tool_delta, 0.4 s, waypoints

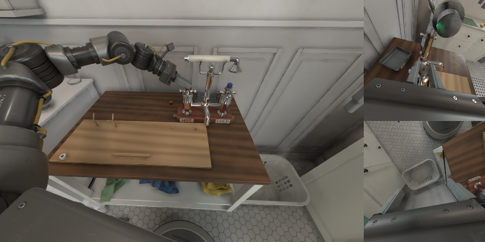R 463 186 226, 0 100 0, -96 0 28, 110. L 27 270 508, 85 53 -2, -2 0 -100, 25. Base. Head 16 44. Camera 459, 0 70 72, 100 0 0

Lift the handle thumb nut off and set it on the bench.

R498499501500500500500 L502502498579499449485 B500500499
